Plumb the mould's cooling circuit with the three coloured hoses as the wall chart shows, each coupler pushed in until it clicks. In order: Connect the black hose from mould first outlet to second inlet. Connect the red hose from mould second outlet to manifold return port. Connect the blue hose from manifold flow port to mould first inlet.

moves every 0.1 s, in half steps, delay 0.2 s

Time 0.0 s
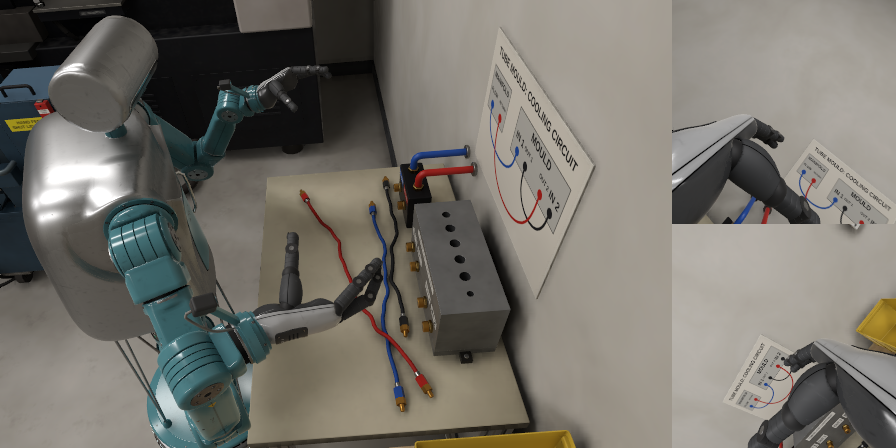C546 R491619351533484593593520470096t515488623i521606624m504606625e438693329 L476638489573490432438531428096t515512623i521394624m504394625e386709521

hold
R500494500 L500494500e501500487
R498480498e491480496 L498480498e503492467
R496464499e484464491 L498462498e503478454
R496452499e485452489 L498450498e507466454
R500446500e489446488 L498444500e512460459
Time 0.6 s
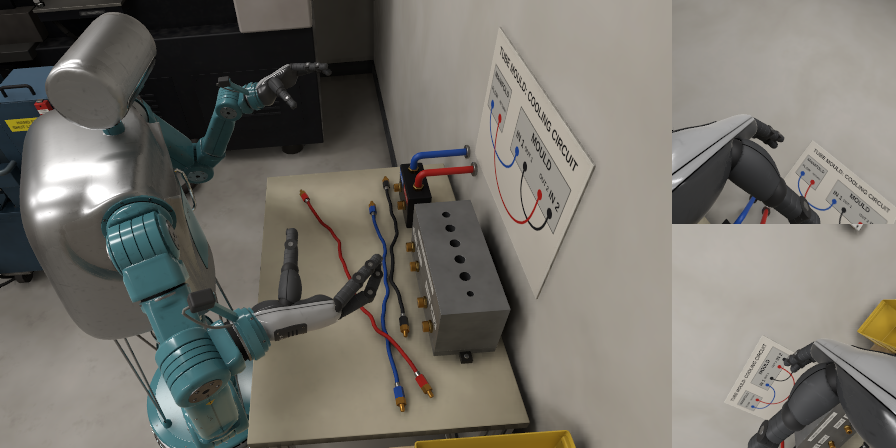C546 R491615351533484593593520470096t515488623i521606624m504606625e436688327 L476633489573490432438532428096t515512623i521394624m504394625e387707515

R502452500e490452492 L500452502500500500500e505460466
R502456500e491456494 L502456500e502460471
R500458500e491458496 L502462500e500462471
R502468502e488466501 L502470502e492464471
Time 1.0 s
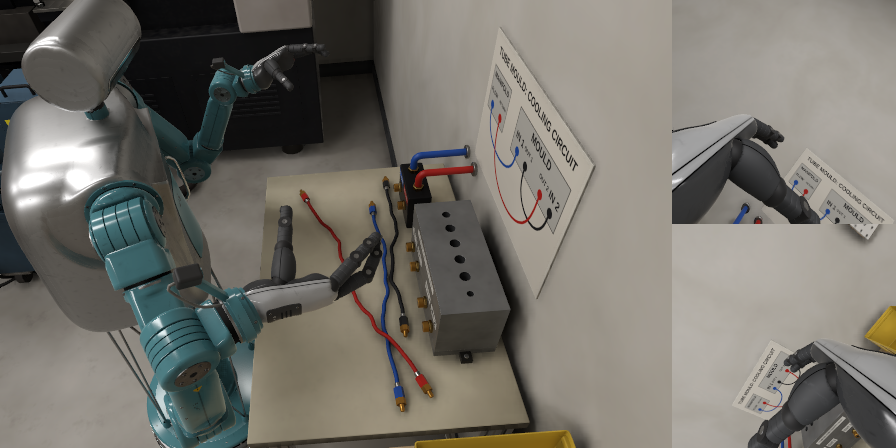C546 R491604351533484593593520470096t515488623i521606624m504606625e434677325 L476622489573489432438532428096t515512623i521394624m504394625e388698508

Re487482507 Le488476472
R502498502
hold
hold
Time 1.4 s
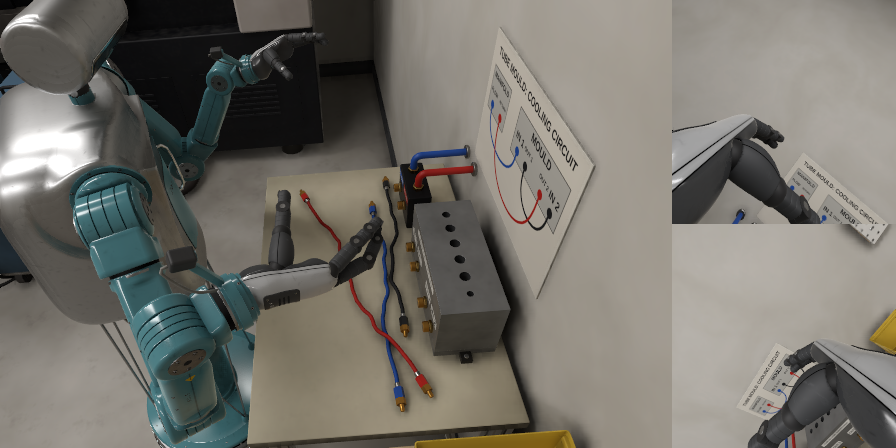C546 R491600351533484593593520470096t515488623i521606624m504606625e432673326 L476618489573489432438532428096t515512623i521394624m504394625e387693503

hold
hold
B502497493
B506490479
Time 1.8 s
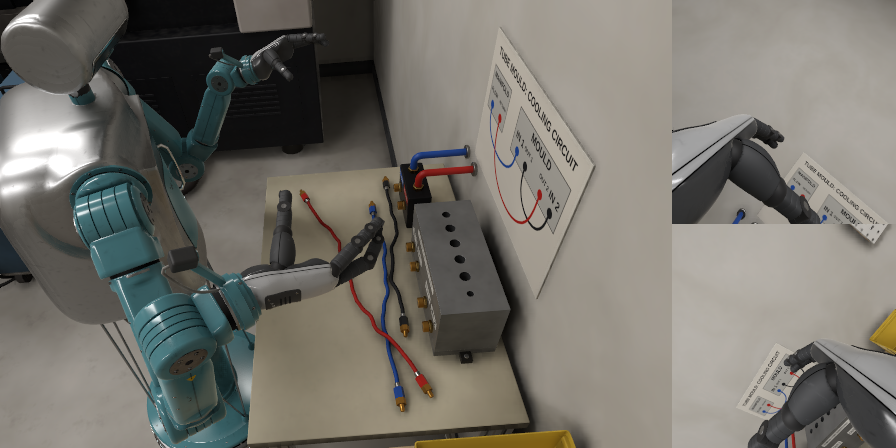C546 R491600351533484593593520470096t515488623i521606624m504606625e432673326 L476618489573489432438532428096t515512623i521394624m504394625e387693503

L504500497 B511482462
B515476448
B517472439
B518470435
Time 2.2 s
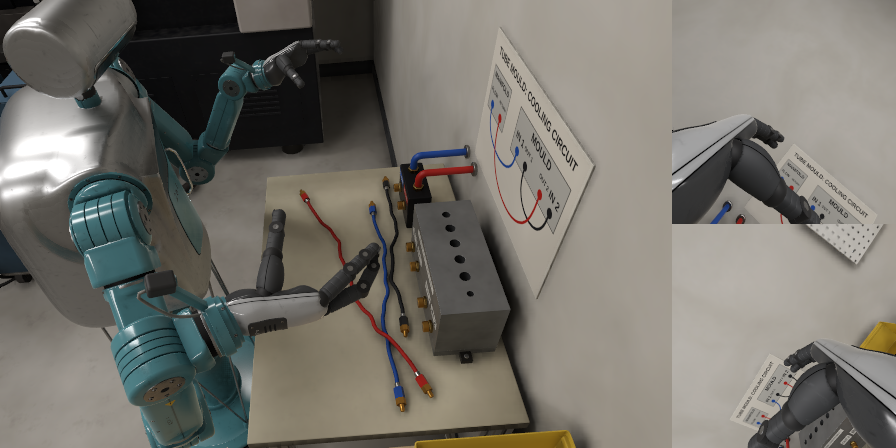C546 R489600338541484590590520462096t515488623i521606624m504606625e430673319 L486618477567489426432532434096t515512623i521394624m504394625e395693499

B518470437
B516473443
B512479454
B508486469
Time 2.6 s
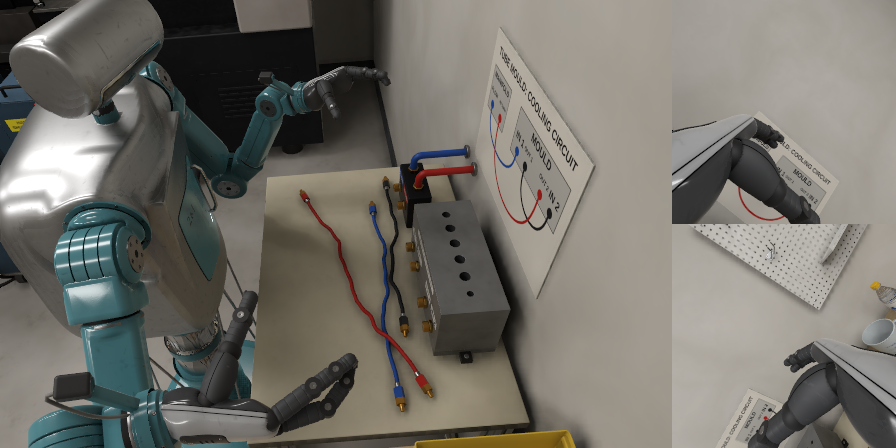C546 R482600307558484580581520445096t515488623i521606624m504606625e419673301 L506618444551489415420532448096t515512623i521394624m504394625e420693484

B504494486
hold
hold
hold
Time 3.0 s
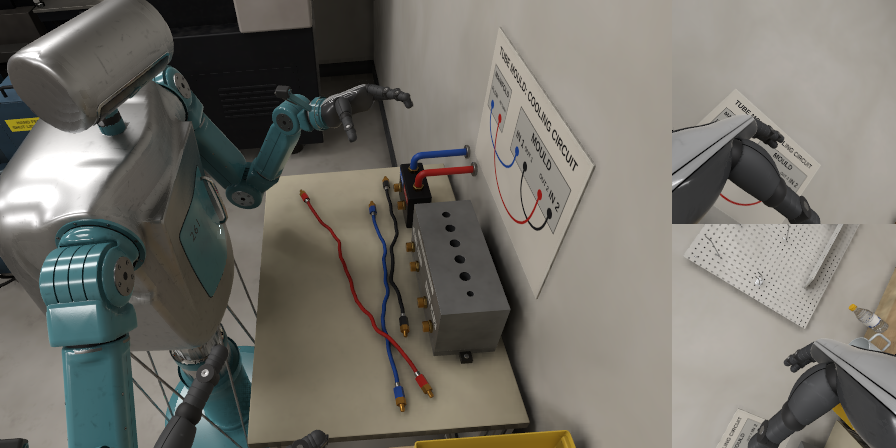C546 R477600295564484575577520439096t515488623i521606624m504606625e413673292 L512618429544489411417532455096t515512623i521394624m504394625e432693474

hold
hold
hold
hold
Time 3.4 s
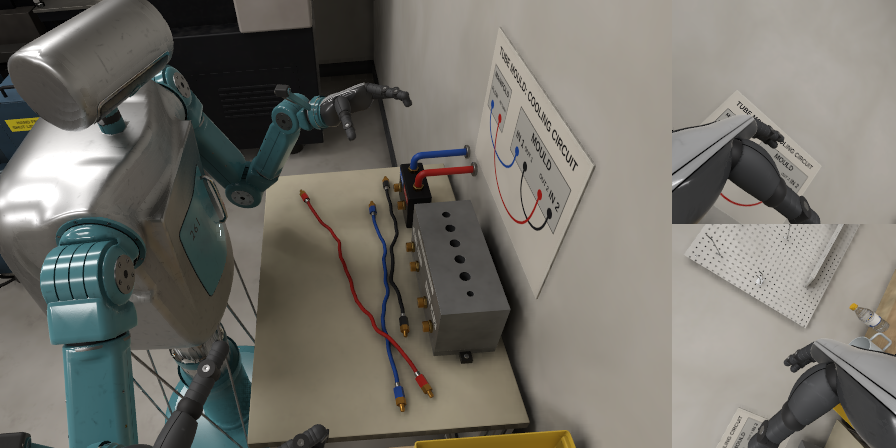C546 R477600295564484575577520439096t515488623i521606624m504606625e413673292 L511618430544489411417532455096t515512623i521394624m504394625e432693474

hold
R503506505495498497500t500501501i500499501m500498500 L503506504506500501500t500499500i500501500m500502500
R510516516489494494500t500507501i500493501m500493500 L504514509514500499500t500493501i500507501m500507500e506492550
R517528531479488488500t500511501i500488501m500488500 L508528519528500498500t500489501i500512501m500512500
R523540542472484483500t500515501i500486501m500488500 L512540526541500500500t500485501i500514501m500512500
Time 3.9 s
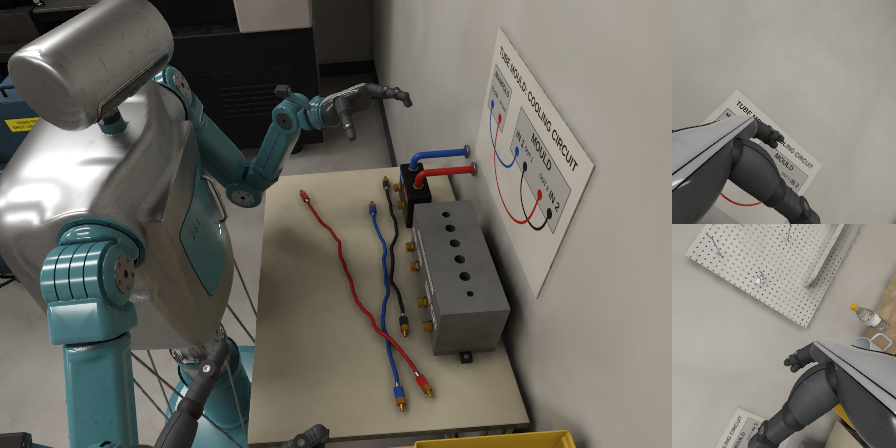C546 R477600296563485576577519439096t515488623i521605624m504606625e413673292 L511619430544491411417532455096t515512623i521395624m504394625e432693475

R527550552465482481500t500513500i500488500m500488500 L514546530549500500500t500487500i500512500m500512500
R530554557461480478500t500512500i500489500m500488500 L514550530553502499500t500488500i500511500m500512500
R531556559459478478500t500513500i500490500m500488500 L513554532555504499500t500487500i500511500m500512500
R533558559459478478500t500513500i500489500m500488500 L514556536556504496500t500487500i500511500m500512500
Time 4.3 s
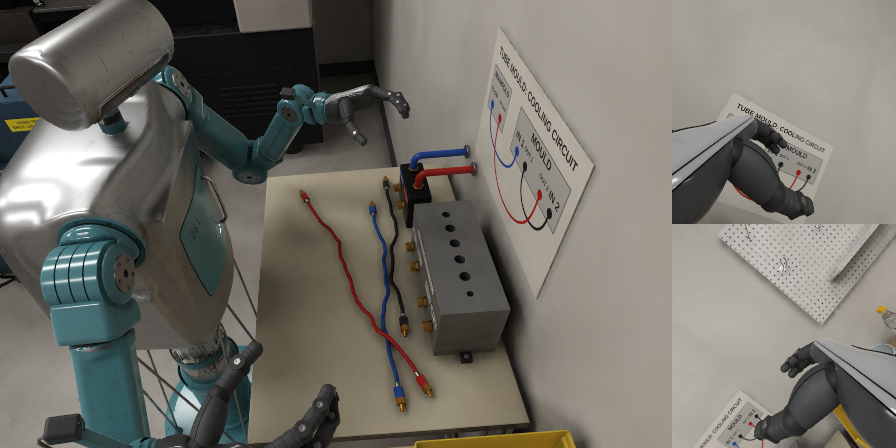C546 R482610306552496585585494448068t515506624i521587626m504590625e416682302 L514629436544520413417546468068t515494624i521413626m504411625e434686499

R533560560458478476500t500511500i500489500m500488500 L512556538556508496500t500489500i500511500m500512500
R532562563456478475500t500503499i500497499m500498499 L513558540554510497500t500497500i500503500m500502500
R532562565456478475500t501517496i500488497m500494498 L511560545552512495500t501484497i500512498m500506499
R532564565456478477500t500501500i500498500m500497500 L509560545552514495500t500499500i500502500m500503500
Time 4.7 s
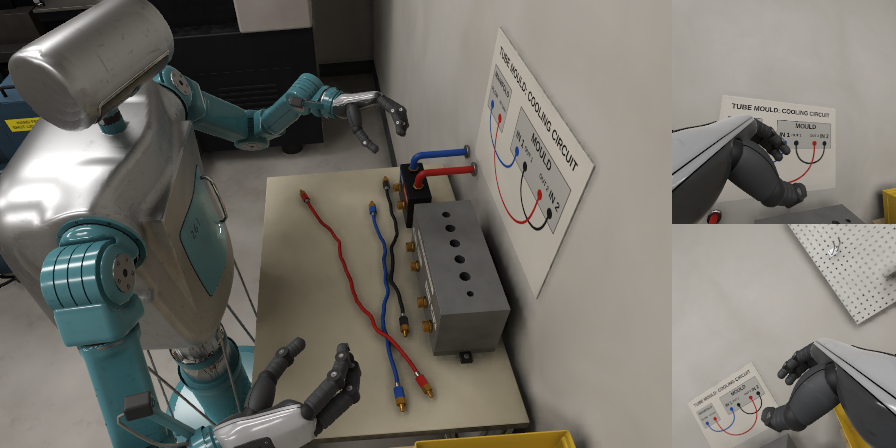C546 R488624320538516591589466469039t515520624i521574626m504574625e419687310 L517642444542553426417556493039t515480624i521426626m504426625e432674518

R532564565456476477500t500507499i500494499m500496500 L508560545552516495500t500491498i500508498m500505499
R532566567454476477500t501518495i499487497m500492499e521506522 L508560545550520494500t499505501i500497500m500500501
R532568567454478475500t500496501i500502501m500500501 L506560550545522492500
R532568567456478475500m500502501 L505560552543522491500m500499500
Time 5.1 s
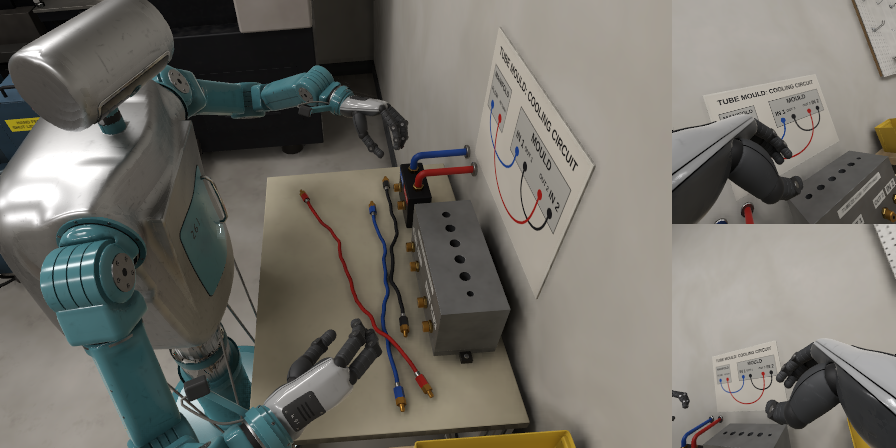C546 R495638334528539588583444499026t515528623i521567624m504571625e423689315 L518657455537576447420556524026t515473623i521433624m504429625e430661530

R530568567456478477500 L502560551543524491500i500498501
R530568567456478475500 L502560551541526491500
R530570567456478475500 L503560553539526490500
R531572569456478475500 L503562553538526488500
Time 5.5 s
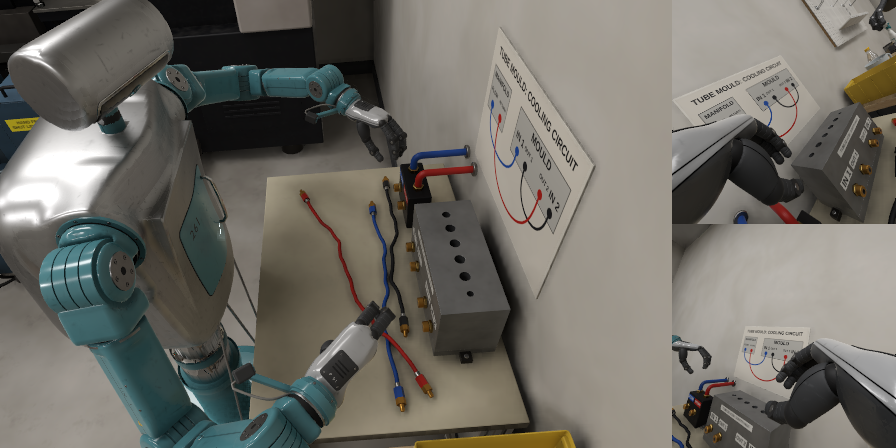C546 R502654348523562575569435532033t515523624i521571626m504571625e427690319 L519670466535588467431548554034t515477624i521429625m504428625e427654534

R531574569456478475500 L501562553536528488500
R529576570456476477500 L499560553532530487500
R529578570454478477500e525500519 L499560555530530486500
R529576570456478475500e525502523 L499558555530530486500
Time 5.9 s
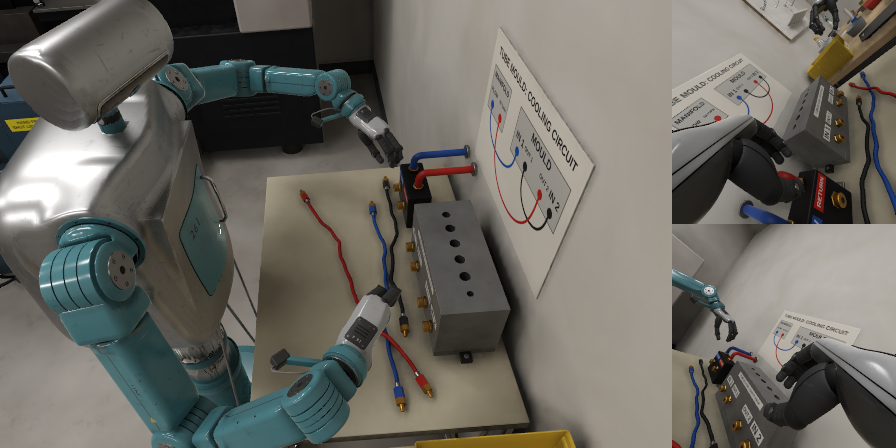C546 R507669361525577559551438559034t515522624i521571626m504571625e429690321 L520682477537591482445537575034t515478624i521428626m504428625e426653535

R529578570456478475500e523500524 L499558555527530484500
R529580570456478475500e523498524 L499558555527530482500
R527580570456478475500e524498528 L499558555525530481500
R527582568458478476500e525498532 L500554557523530481500
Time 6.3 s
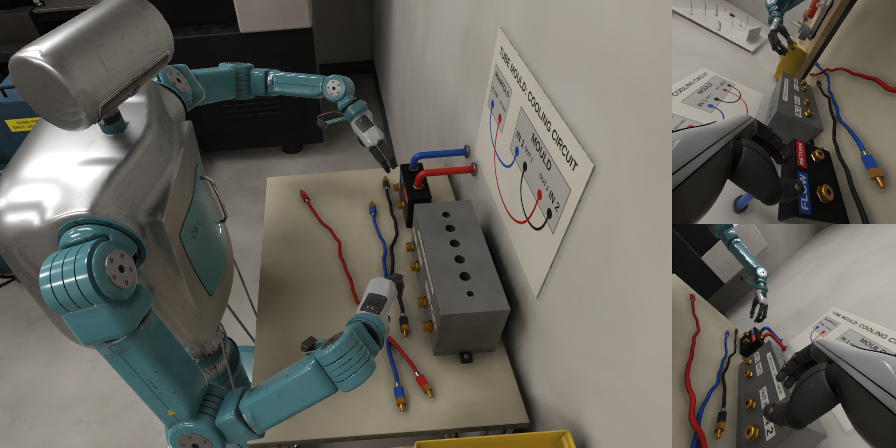C546 R515688377533589533526458587034t515522624i521571626m504571625e436690327 L520696491546589493470523593034t515478624i521428626m504428625e424656535

R526576564461478478500e523498534 L501552553521528481500
R523568559463482479500 L504546546517526482500
R517550541474486485500 L503534534512518487500
R509532525484492491500 L503520522509510492500
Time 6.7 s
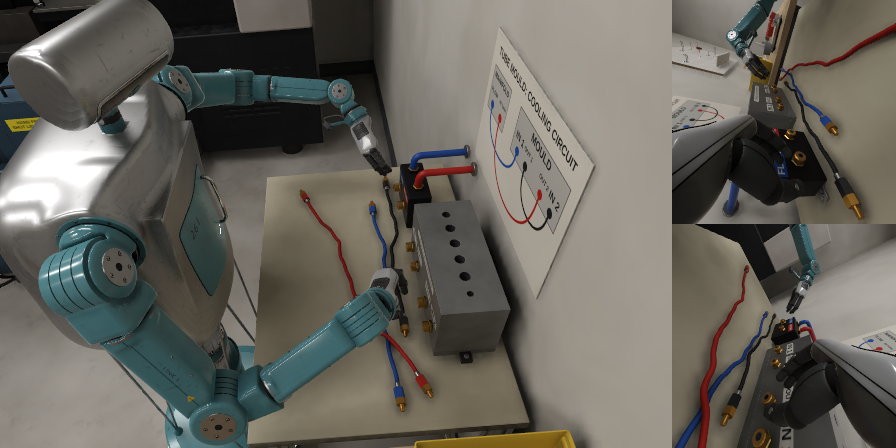C546 R521705390545589512505484599034t515522624i521571626m504571625e441689334 L520707502556582495493510599034t515478624i521428626m504428625e425660532

R504514511493496495500 L502508510505506497500
hold
R500500500 L500502500
hold
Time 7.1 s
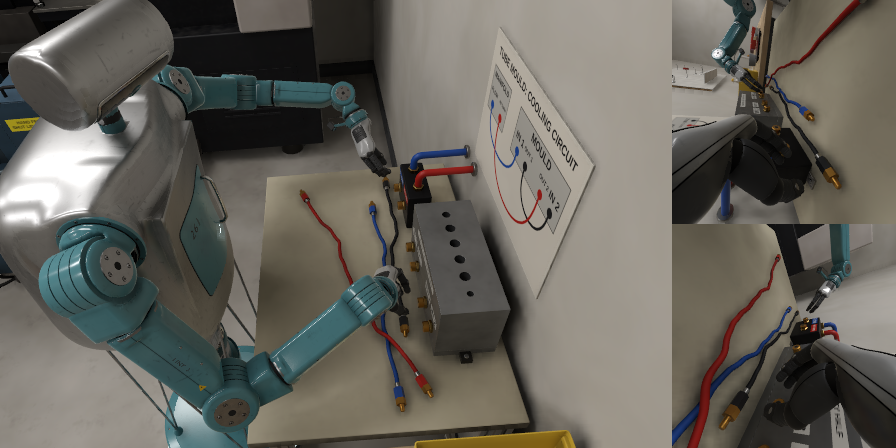C546 R523711395550587505499495600034t515522624i521571626m504571625e443689336 L521711506560580495501506600034t515478624i521428626m504428625e426661531

R498502500
R493512497502502500500
R486524493504502499500
R479536486506502499500
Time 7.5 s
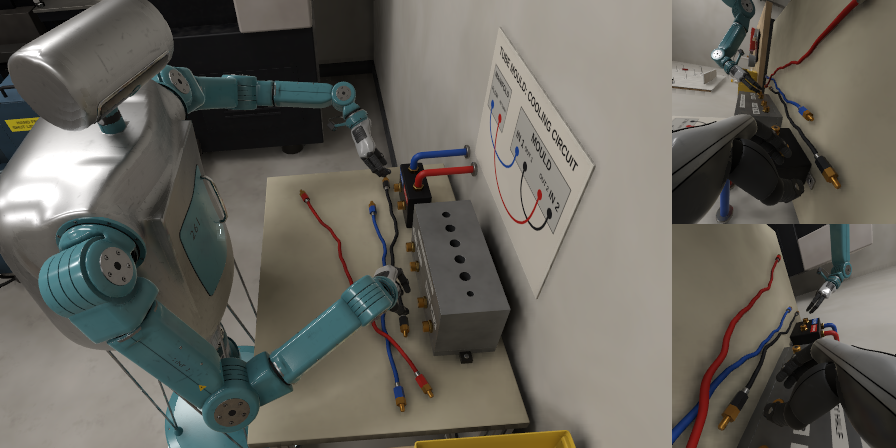C546 R523712395550587505499494600034t515522624i521571626m504571625e442690336 L521711506560580495501506600034t515478624i521428626m504428625e426661531

R476544485506500501500
R481542488504500501500
R488534492
R491530498
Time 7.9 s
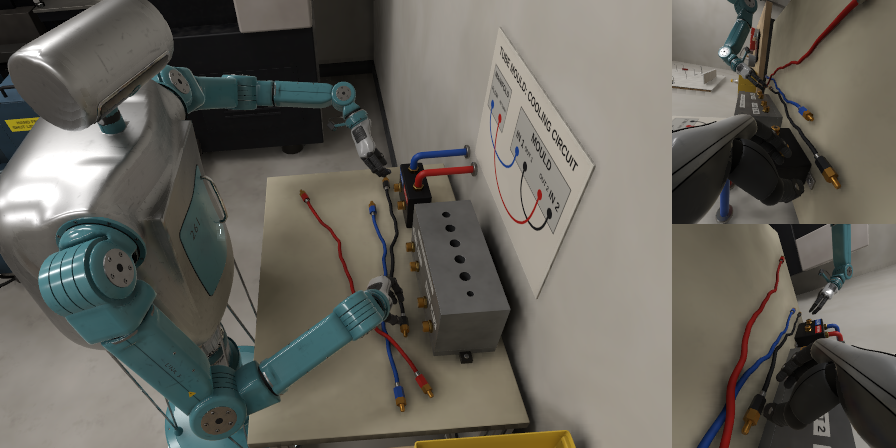C546 R518720392550586508500491600034t515522624i521571626m504571625e435692333 L521711506560580495501506600034t515478624i521428626m504428625e426661531

R491528498
R482518500
R471508500
R461506498e464512495
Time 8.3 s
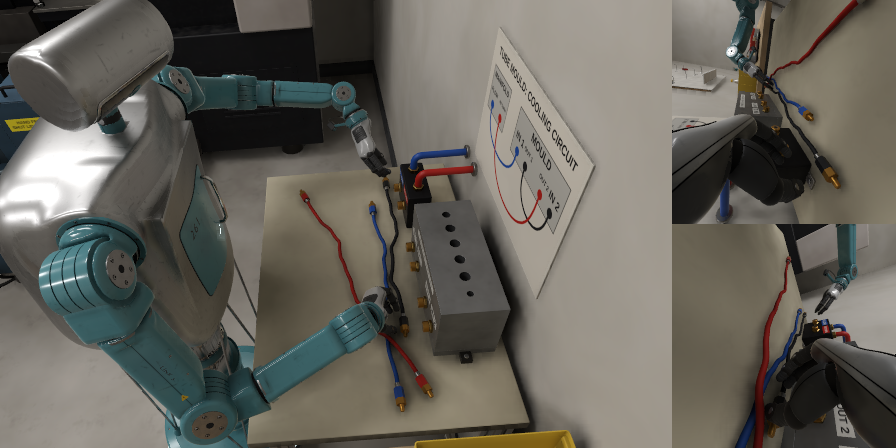C546 R516725392550586509500490600034t514523624i521571626m504571625e432693332 L521711506560580495501506600034t515478624i521428626m504428625e426661531

R456502497i500501500
R461492498t503499501
R473480499t504499501
R505468505t502500500
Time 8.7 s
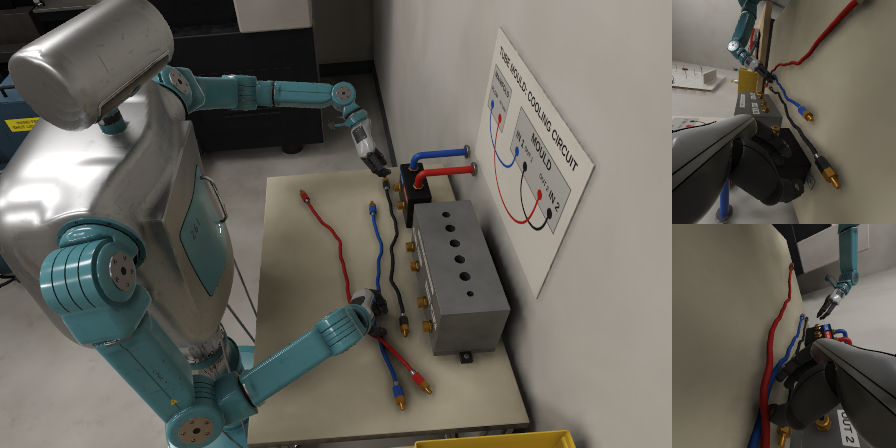C546 R508725391550586509500490600034t513523624i521571626m504571625e425695330 L521711506560580495501506600034t515478624i521428626m504428625e426661531

R539464510498500500500
R564472515496500501500t499500500
R575484515494500499500t499500500
R562490512
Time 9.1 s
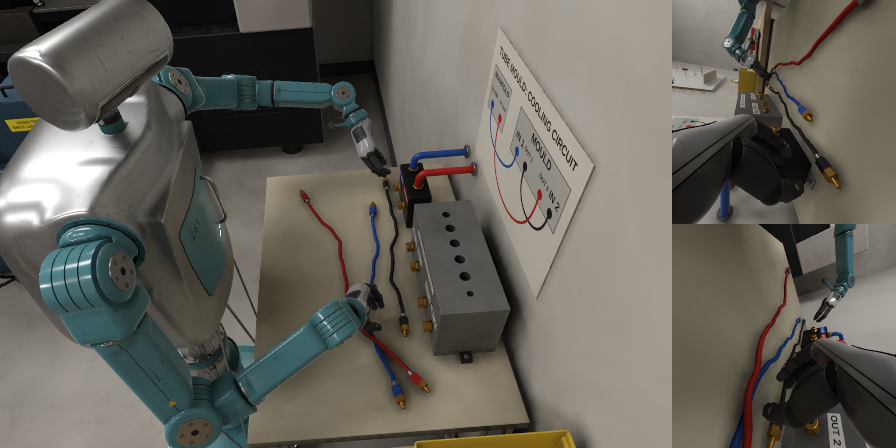C546 R512719393550586508500491600034t516522624i521572626m504571625e432693332 L521711506560580495501505600034t515478624i521428626m504428625e426661531

R540494508496500499500
R519498504
R504498501500500500500
hold
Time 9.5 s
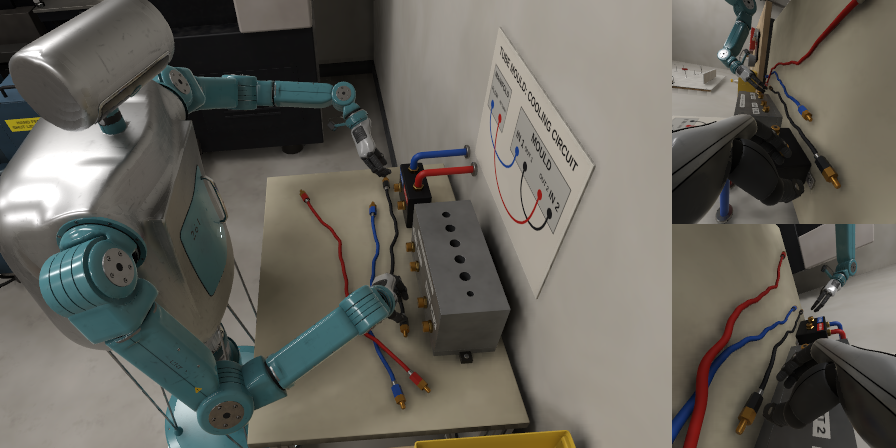C546 R523717395550586505500494600035t516522625i521572626m504571625e441690336 L521711506560580495501505600034t515478624i521428626m504428625e426661531

R500500498
R502502500 L502502500
R504506501 L506512501500498500500
R508508500 L513526501
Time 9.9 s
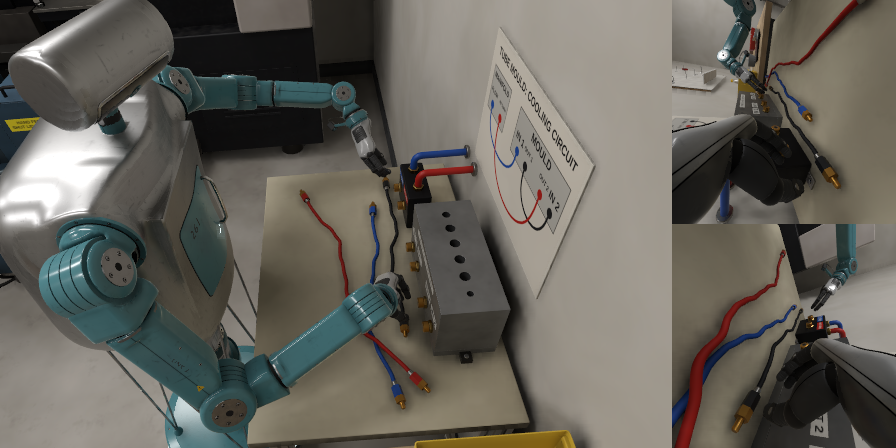C546 R523717395550586505500494600035t516522625i521572626m504571625e441690336 L521711506560580495501506600034t515478624i521428626m504428625e426661531

R514514499 L517538503502496498500
R516518499 L521544502502494498500
R514520499 L518540500
R510520500 L513530501500498500500
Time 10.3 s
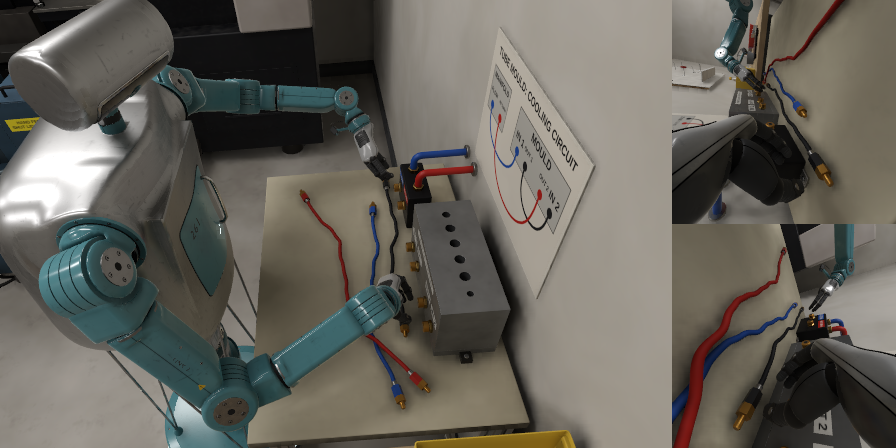C546 R525719395550586505500494600035t516522625i521572626m504571625e442690337 L523716507560580496500505600034t515478624i521428626m504428625e428664529

R508520500 L508526500
R504520501 L504522499
R492516500e489506506 L496514499
R477508499 L485506499
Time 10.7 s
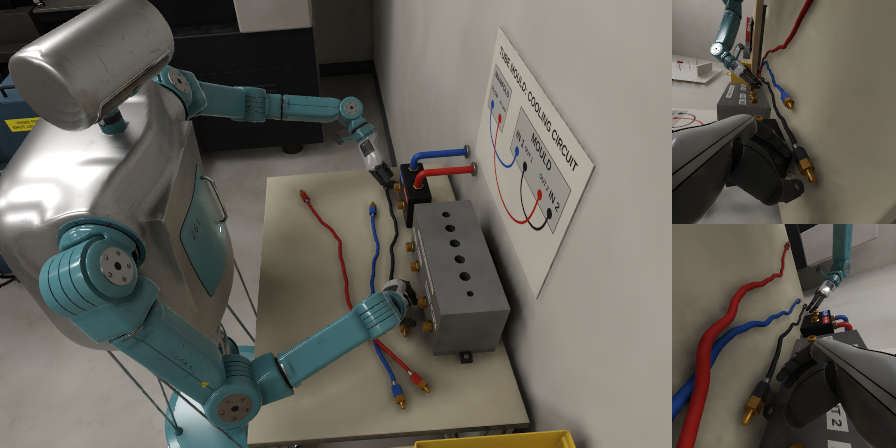C546 R528723395550586505500494600035t516522625i521572626m504571625e443689338 L526723507561579497498505600034t515478624i521428626m504428625e432667524

R467500499 L478502501
R463498498 L475500499
R465490499 L479488498
R471478498500502502500 L484476499500498500500
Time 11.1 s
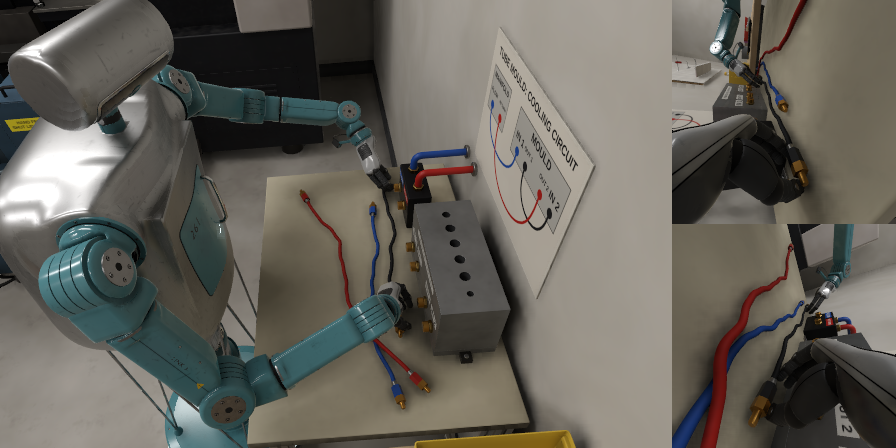C546 R523725395550586505500494600035t515522625i521572626m504571625e438692337 L523725507561579498497505600034t515478624i521428626m504428625e428668526

R483464497505512503500 L488464501495490503500
R493458495511522504500 L494458501487478505500
R497464495515534503500 L500464500481466506500e472480522
R499476494517544505500e469514509 L500476500477458507500
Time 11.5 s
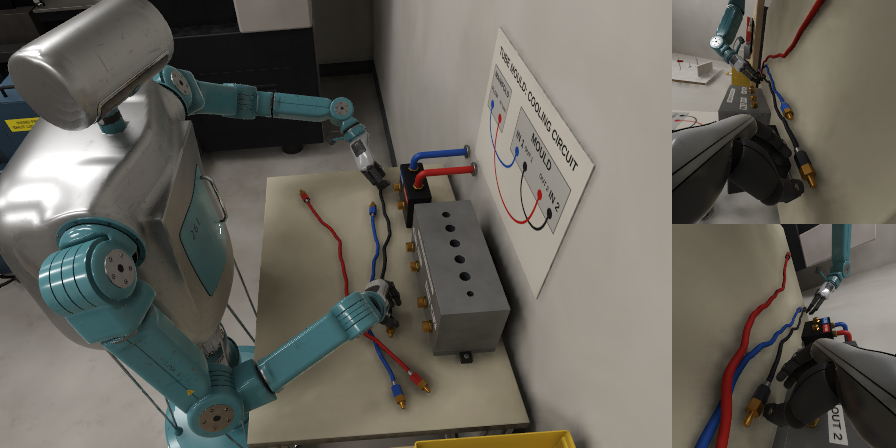C546 R518721394549587504504493600035t515522625i521572626m504571625e435693335 L520721507560580499494506600034t515478624i521428626m504428625e424666529

R499484494520548506500e467512507 L498484500475454507500
R498488492522548506500e469512507 L498486500475454509500
R498488492522548506500e471510508 L498488500475454509500
R499490494520548506500e473508510 L498490502477454509500
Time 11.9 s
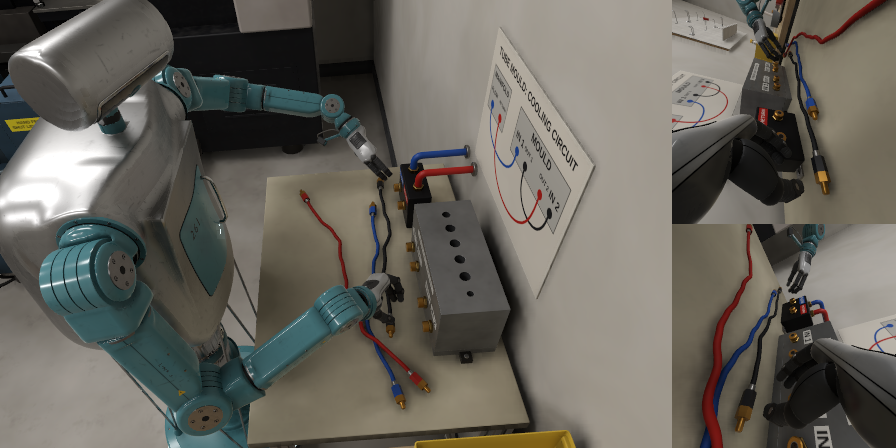C546 R517715393547588501533482593035t515522625i521572626m504571625e429695337 L520715507556583503465521591034t515478624i521428626m504428625e418662533

R499490494519544504500e476506513 L498490502477456507500
R499490494519542504500e479508517 L500490500479460506500e489486508
R499490494519542504500e482508520 L499490496477462507500e480522494
R498492492520546506500e483506524 L500490498475458507500e471550479
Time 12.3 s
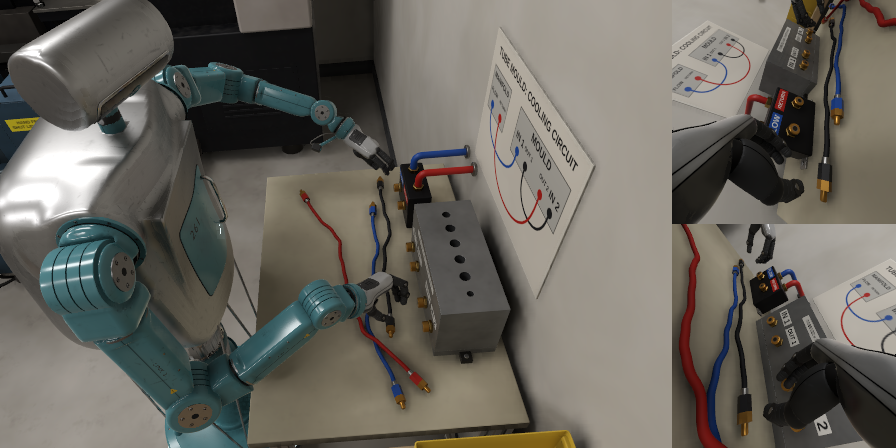C546 R517713391543590499563471572035t515522625i521572626m504571625e423697339 L519713508549587506436531570034t515478624i521428626m504428625e415656537

R498490492520548506500e485504528 L498490502475454509500
R498490492520548506500e490504529 L499488504475450509500
R496490493520546506500e495502526 L501490506477452507500
R498490492520546506500e501502522 L499492506477454507500
